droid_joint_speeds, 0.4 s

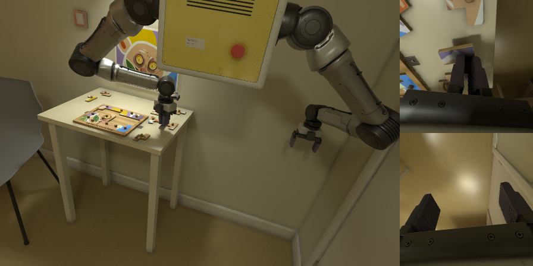R joints -11 54 -15 104 47 -77 21, 325 -443 807, 0 0 -100, 0 -100 0, 94. L joints 18 52 -74 128 31 -81 49, 232 212 820, 0 0 -100, -42 -91 0, 10. Torso joints 447. Base. Camera -719 -86 1340, 87 11 -49, 21 -97 14

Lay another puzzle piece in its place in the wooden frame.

[0.00, 0.00, 0.00, 0.00, 0.00, 0.00, 0.00, 0.00, -0.02, 0.48, 0.10, -0.04, 0.23, 0.42, -0.31, 1.00, 0.000, 0.000, 0.000, 0.000]
